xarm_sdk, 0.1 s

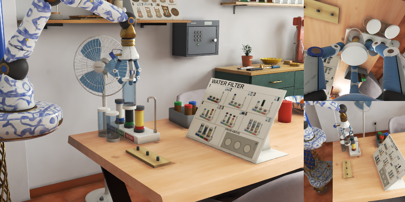R 512 100 276, 0 0 -100, -32 95 0, 51, tips 0 -33 145, 29 17 146, -29 17 146. Base. Camera 671 -1497 519, -4 98 -20, 100 4 0
arm.set_servo_cartesian([512.3, 100.5, 276.1, -179.7, 0.1, -161.3])
arm.set_gripper_position(306)
arm.move_thumb(0.0, -33.3, 145.3)
arm.move_index(29.5, 17.5, 145.5)
arm.move_middle(-28.6, 16.8, 145.5)
base.move(0.0, 0.0, 0.0)

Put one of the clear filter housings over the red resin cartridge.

arm.set_servo_cartesian([528.5, 124.9, 298.9, -179.7, 0.1, -158.3])
arm.set_gripper_position(218)
arm.move_thumb(0.0, -2.8, 131.1)
arm.move_index(-7.7, -5.4, 122.5)
arm.move_middle(8.2, -5.0, 122.0)
base.move(0.0, -0.2, 0.0)
